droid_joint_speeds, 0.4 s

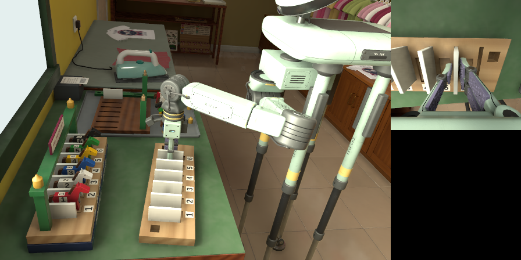R joints -85 103 78 121 73 94 -28, 594 150 895, 0 0 -100, -19 -98 0, 16. Torso joints 603. Base. Camera 756 1028 1524, -23 -83 -50, -97 20 10

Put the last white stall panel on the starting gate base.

[0.00, 0.02, -0.04, -0.02, -0.04, 0.03, 0.01, 0.84, 0.001, 0.000, 0.000, 0.000]
